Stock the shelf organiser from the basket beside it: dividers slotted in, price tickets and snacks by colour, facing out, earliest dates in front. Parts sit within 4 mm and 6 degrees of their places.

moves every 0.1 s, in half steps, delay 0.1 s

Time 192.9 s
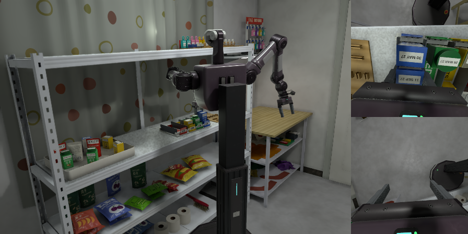C515 R698628717519595477416503446110e666496696 L538636769501600501424502435054e491543715

L498508497
hold
L498502497500500500500
hold
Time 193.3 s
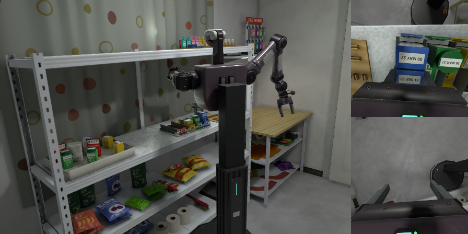C515 R698627716519595477416504446110e666496696 L538638769500600500424500435054e492544715

L498502497500500500512
hold
hold
hold
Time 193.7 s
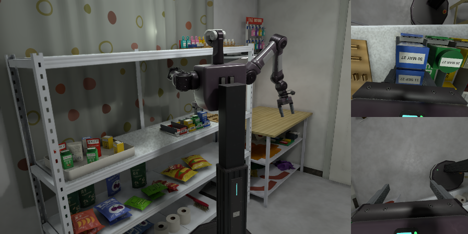C515 R698627717519595477416504446110e666496696 L538638769500600500424500435060e493544716

hold
L500498496
hold
hold
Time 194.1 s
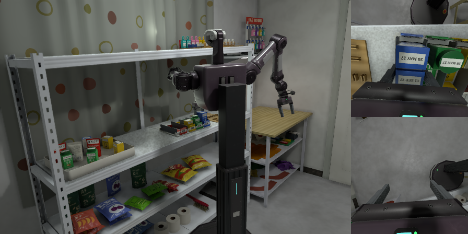C515 R698627717519595477416504446110e666496696 L538638769500600500424500435066e493544716

hold
hold
hold
hold
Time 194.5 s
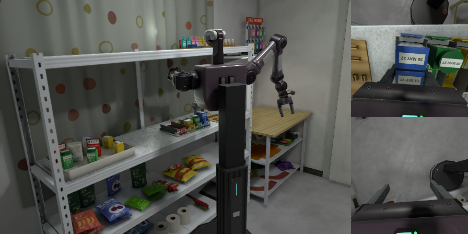C515 R698627717519595477416504446110e666496696 L538638769500600500424500435066e493544716

hold
L498488497502500496500
L498476497505500493500
L495458496511500487500
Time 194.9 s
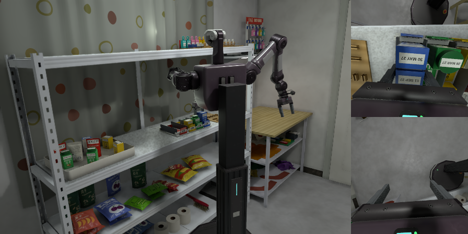C515 R698627717519595477416504446110e666496696 L538637769501600501424501435066e491544715

L495442496517500481500
L494432494519498477500
L488434491519496477500
L466440481517490477500
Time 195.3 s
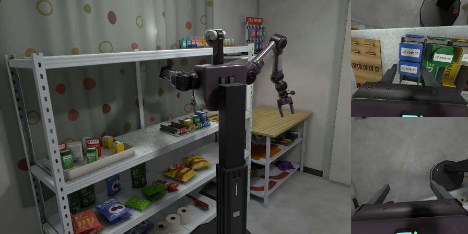C515 R698627717519595477416504446110e666496696 L537626769514598512426518435066e476540710

L443450468510482478500
L420472458503476485500
L406492453498472492500e427502429
L402498450497470495500
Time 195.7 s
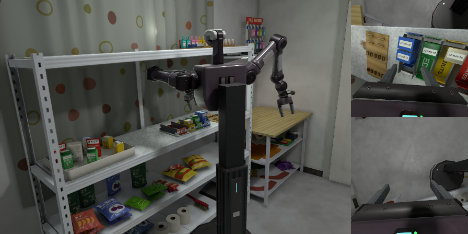C515 R698627717519595477416504446110e666496696 L525615763526594523439534429066e455540695

L404500449496470498500
L402500446497470499500
L404498445497470499500
L404500442498468497500
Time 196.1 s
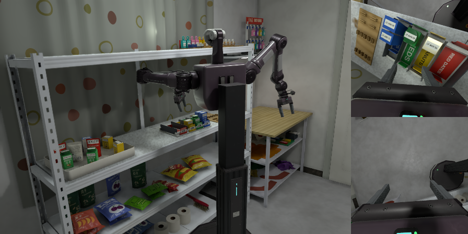C515 R698627717519595477416504446110e666496697 L504615753522594527458534416066e441541677

R498498497 L403500440498468497500e468506405
L405500439497468499500e478500409
L409500437497468499500
L412500435499468498500
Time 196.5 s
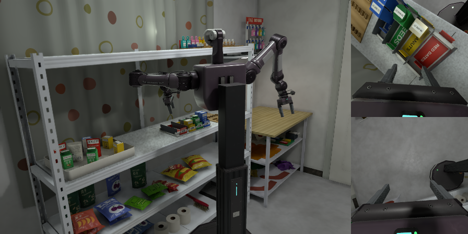C515 R698627716519595477416504446110e666496697 L482615740517594531481534408066e434542655

L411500434499468498500
L412500431499468498500
L412498428499466498500
L416500426500466500500
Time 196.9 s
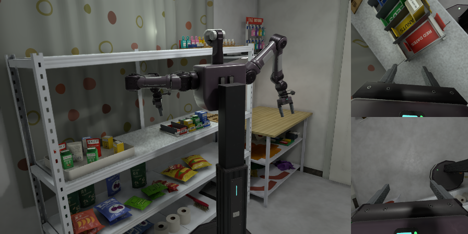C515 R698627716519595477416504446110e666496697 L462615725510594533505533406066e433545632

L418500425500466500500
L419500424500466500500
L422500420498468501500
L424500419498466501500e540516429
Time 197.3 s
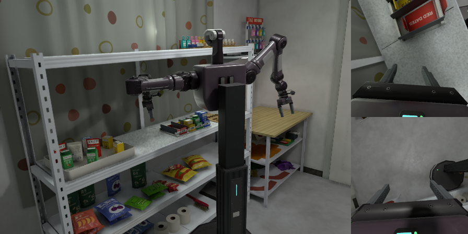C515 R698627716519595477416504446110e666496697 L444615709502594535530533411066e439548611

L425498418500466500500e541520435
L428500415500466500500e543506438
L429500412498466501500e542496446
L432500410498466501500e541484451
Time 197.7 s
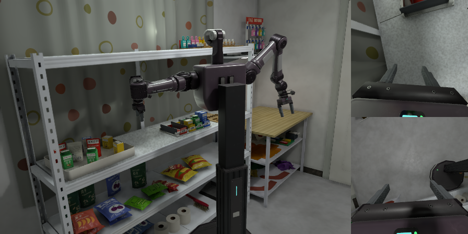C515 R698627716519595477416504445110e666496697 L427616691493594534552533421066e449551596

L435500411501466502500e542478453
L435500408501466502500e541488458
L437498407500466500500e537500467
L441498405498466501500
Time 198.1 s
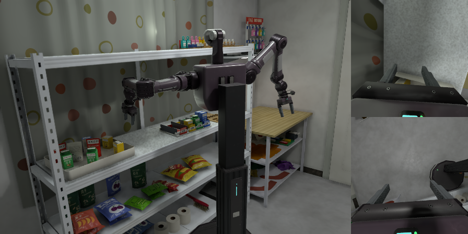C515 R698627716519595477416504445110e666496697 L412616671483594531571533438066e459548585

L442500404498466501500
L444500403500466500500
L448498401500468500500e527500482
L449498400498468501500e522502485
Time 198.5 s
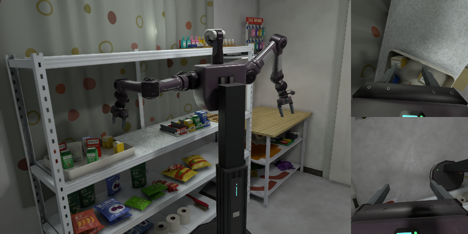C515 R698627716519595477416504446110e666496697 L398616650476594525585533458066e466547580

L451500399498466501500e518500487
L453500398500466500500e515498489
L455498397501468502500e514498492
L456500396499468503500e508496493
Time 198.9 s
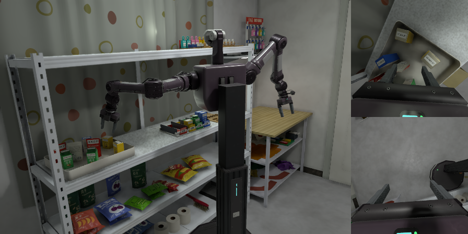C515 R698627716519595477416504446110e666497697 L387616627471594518593532481066e470547577

L457502398498468501500e500496500
L459508401498468497500
L460516407496470493500
L471534434494478485500
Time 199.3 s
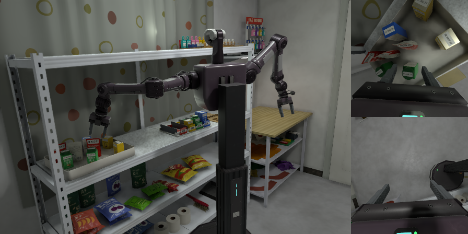C515 R698627716519595477416504446110e667496697 L377616604468594510595532504066e470546577

L484550463491488477500e438480545
L492544486493494481500e444484546
L498526497496498489500
L504510500497500495500
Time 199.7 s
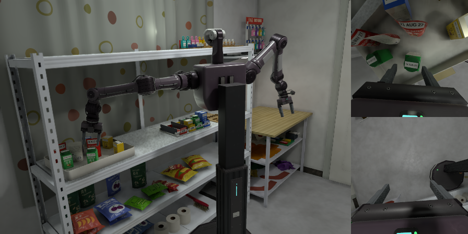C515 R698627716519595477416504446110e666496697 L372626594480598502597519514066e458543586

L505500497499500498500
hold
hold
hold
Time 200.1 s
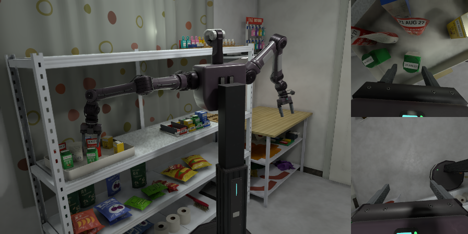C515 R698627716519595477416504445110e666496697 L373627594483599501598517514066e456543588

hold
L502498503
L503498505
hold
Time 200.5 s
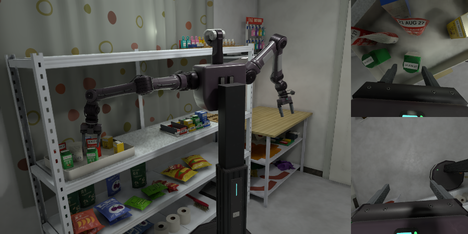C515 R698627716519595477416504446110e666496697 L373627594483599502598517514066e456543587

L503498501
hold
hold
L502502499499500498500
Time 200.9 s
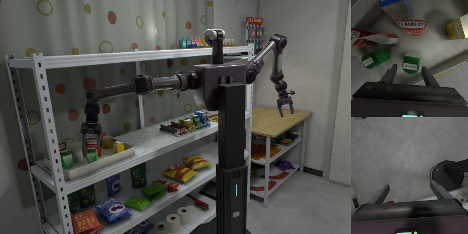C515 R698627716519595477416504446110e666496697 L373627595483599502598517514066e456543587

L502508499499500494500
L503522498499502487500
L503534498499502482500
L503540501499500482500
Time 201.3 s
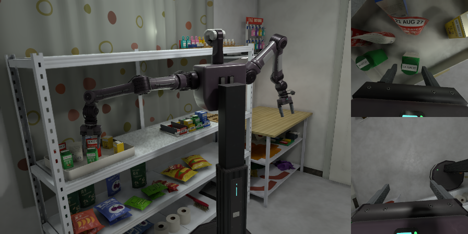C515 R698627716519595477416504446110e666496697 L373631594490600501599510513066e453543591

L501540502498500485500
L502530499499500491500
L502518499
L503508498499500498500
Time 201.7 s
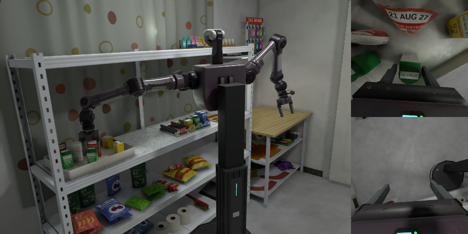C515 R697627716519595477416504446110e666496697 L373639595500600500599500513066e444546602

hold
hold
hold
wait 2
L503496498
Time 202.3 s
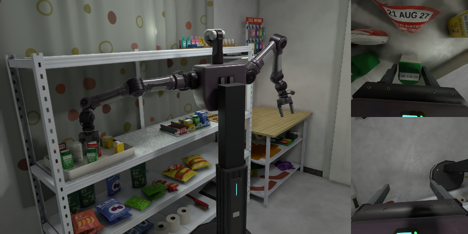C515 R698627716519595477416504445110e666496697 L373640595500600500599500513066e443547604

L504496495
hold
hold
hold
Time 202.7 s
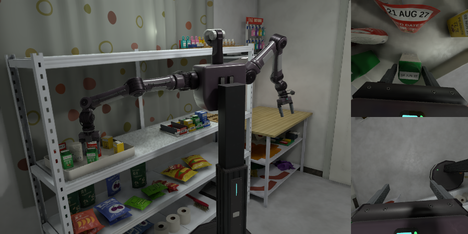C515 R698627716519595477416504445110e666496697 L373639594500600500599500513066e443547604

L503498501501500502460
L503498501501500502460
L503498498500500500460
hold
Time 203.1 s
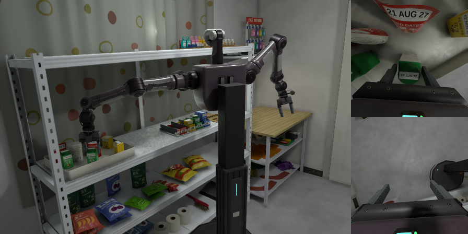C515 R698627716519595477416504445110e666496697 L373639594500600500599500513066e444547603

hold
L502498499500500500460
L502498499500500500490
L502498499500500500490
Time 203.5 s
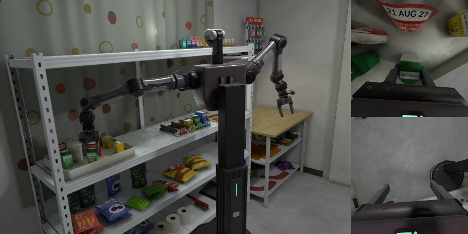C515 R698627716519595477416504446110e666496697 L373639594500600500599500513053e444547603

L503500501500500500490
hold
hold
hold
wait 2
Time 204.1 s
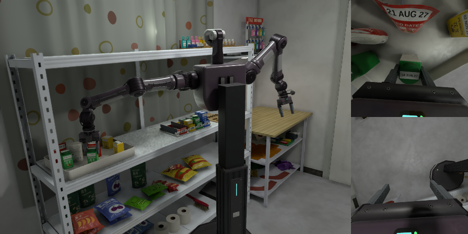C515 R698627716519595477416504445110e666496697 L373639594500600500599500513053e443547603

L502488499499500503505
L503472498500500507500
L510450497502500515500
L514432496503500521500
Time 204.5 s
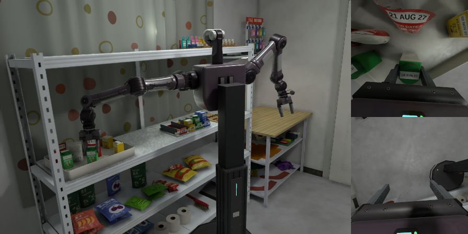C515 R697627716519595477416504446110e666496697 L373636594496600500599504513053e446546600

L514420496504500528500e576468424
L513418499508500530500e582476430
L519420510510500529500
L525428527512498525500
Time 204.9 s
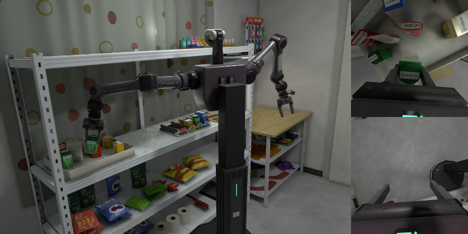C515 R698627716519595477416504445110e666496697 L376618594475597504596524514053e463540582

L536450555513496515500
L548474579515496505500
L551490593515494498500
L553498596515494494500
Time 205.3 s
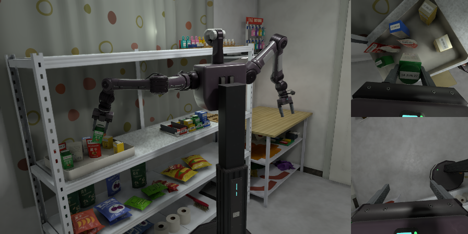C515 R698627716519595477416504446110e666496697 L385609607465593512593532520053e477541574

L555500595514494492500e507500496
L554500594514494492500e502494499
L556500593514494492500
L557500594513494490500
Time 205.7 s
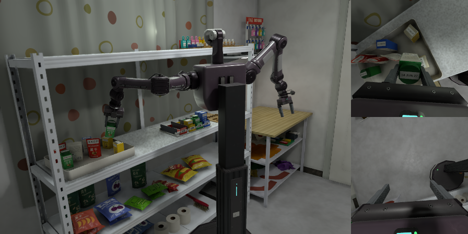C515 R698627716519595477416504446110e666496697 L397609629469593520593525528053e479542573

L554498594512494489500e478492510
L554498594512496489500e476486511
L556500593512496489500
L556500593511494487500
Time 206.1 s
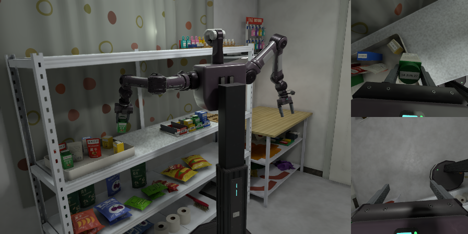C515 R698627716519595477416504446110e666496697 L409609650476593527593514534053e474541575

L555498591510494485500
L555498591508494486500
L556498590508494486500e451488535
L556498590507494484500e446490543
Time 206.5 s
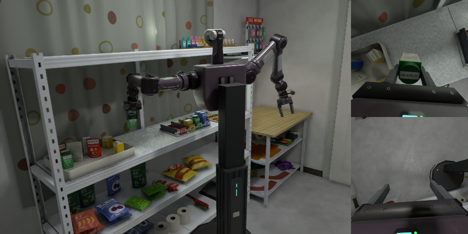C515 R698627716519595477416504446110e666496697 L421609671484593533592502539053e465543581

L556500590507494484500e443506549
L556500590505494485500e440514560
L558498589503494485500
L557498587503494485500
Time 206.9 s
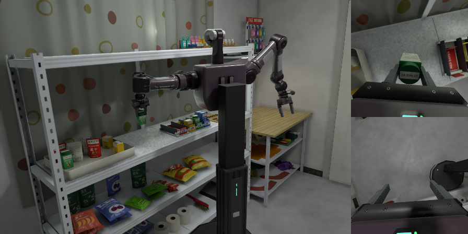C515 R698627716519595477416504445110e666496697 L434609691494593536590490543053e452543592

L557498587503494485500
L557498587501494486500
L559498586499494487500
L559498586499494487500
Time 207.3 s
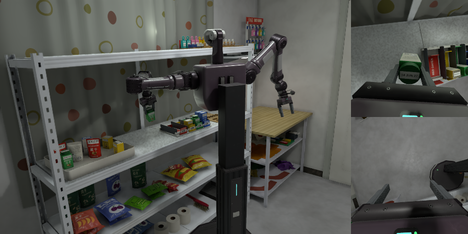C515 R698627716519595477416504446110e666496697 L447609712503593536586479547053e439545611

L559498586499494487500
L559498586498494485500e479508604
L556498585494494478500e488504608
L554496586491496473500e498506609
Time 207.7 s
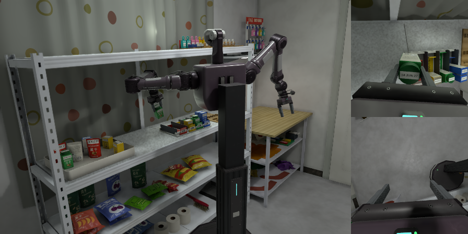C515 R698627717519595477416504445110e666496697 L460610732512593534580471552053e433548634

L556498585489498474500e507504612
L558498584490496478500e516500608
L556498576494494485500e521492592
L549500564496496493500e521488580
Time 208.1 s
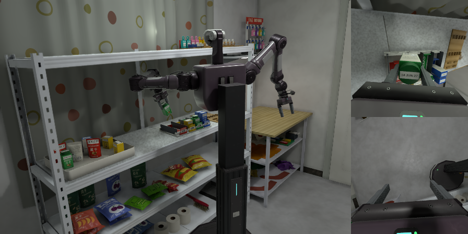C515 R698627717519595477416504446110e666496697 L473610751529592527572461557053e435549659

L535500545497496499500
L520502523
L507500508
hold
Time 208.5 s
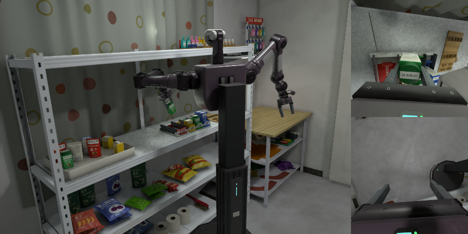C515 R698627717519595477416504445110e666496697 L480610761529592525570462560053e439547672

hold
hold
L501498497
hold
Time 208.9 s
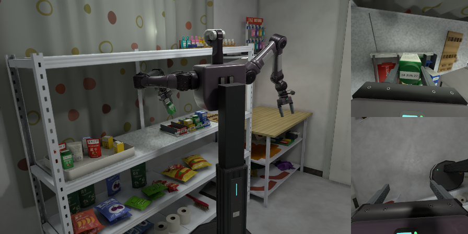C515 R698627716519595477416504446110e666496697 L479610761529592525570461560053e439547672

L500498496
hold
hold
hold
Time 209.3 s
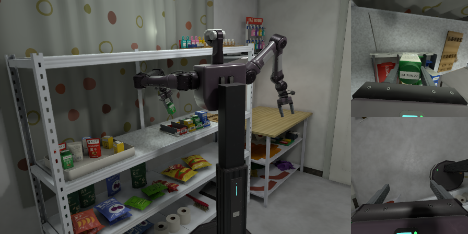C515 R698627717519595477416504446110e666496697 L480610761529592525570461560053e439547672

B499496500
B495487500
B489475501
B483464501
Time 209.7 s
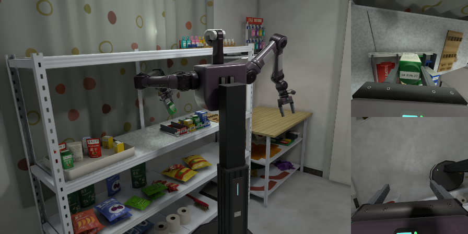C515 R700626717520595477416504445110e669496697 L482611760530592525570461560053e441547672

B480456501
B478453501
B479454501
B481459501
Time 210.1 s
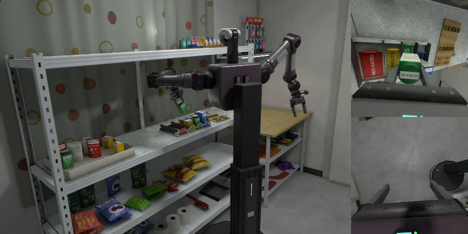C515 R724628715519595477416503445110e689496696 L506610759529592526570462560053e461547670

B485468501
B491480501
B497493500
hold
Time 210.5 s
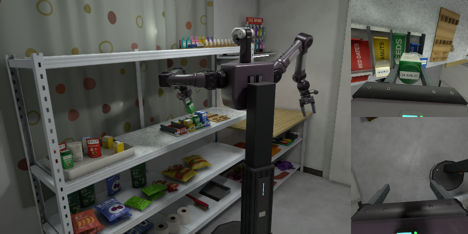C515 R738628715519595477417503445110e704496695 L519610758528592526570462560053e478547669

hold
hold
L510494497500500500500
hold
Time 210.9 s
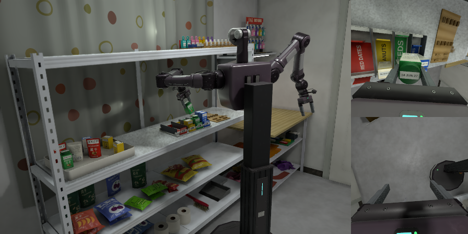C515 R735627715520595477417504445110e704496695 L516611758529592526570461560053e477547669

L507496496
hold
hold
hold
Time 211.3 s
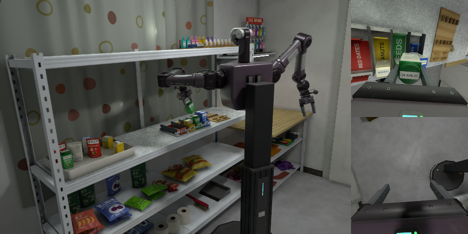C515 R737627715519595477416503445110e705496695 L518610758529592525570461560053e478547669

hold
hold
hold
L502496496
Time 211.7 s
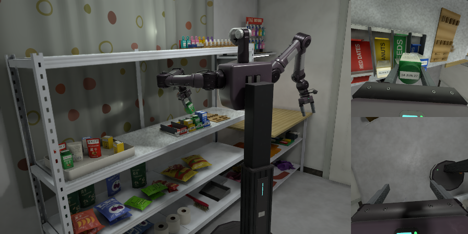C515 R736627715519595477417504445110e705496695 L517611758529592525570461560053e477547669

hold
hold
L497498495
hold
